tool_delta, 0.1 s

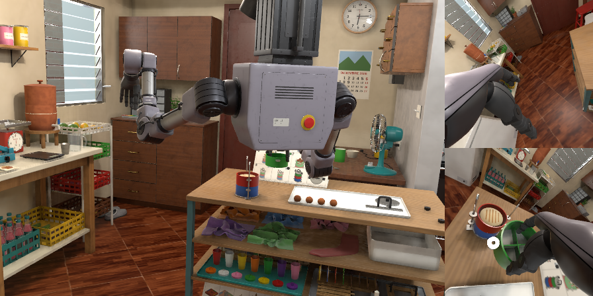R 296 382 1914, 0 100 0, -78 0 63, 90, tips 12 5 126, 25 94 126, 5 125 121, -11 40 66, -27 38 60. L -375 143 1733, 0 100 0, 26 0 -96, 96, tips 15 12 123, 26 -105 124, 5 -106 125, -16 -106 122, -40 -102 103. Base. Camera 1357, 1 18 98, 100 -4 0

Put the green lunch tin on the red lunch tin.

R539536479500500494486t500517500i500500500m500486505r500500500l500500500 L500500500
